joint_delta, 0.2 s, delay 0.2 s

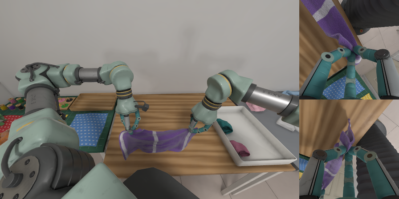R joints 96 5 -92 88 -107 99 13, 449 83 1021, -10 12 -99, -77 -63 0, 1, tips 0 -16 147, 7 1 147, -3 1 148. L joints 110 79 -105 134 -97 102 -119, 283 298 1033, -18 -28 -94, -74 -59 32, 4, tips 0 20 146, 4 -1 145, -5 4 147. Torso joints 397. Base. Head 37 39. Camera 94 55 1443, 62 47 -63, 61 -80 0

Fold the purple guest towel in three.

R524532510510522519473514t500518491i476489483m526487480 L502449519495547504545511t500485493i481510486m526509482 B500500500 E500500
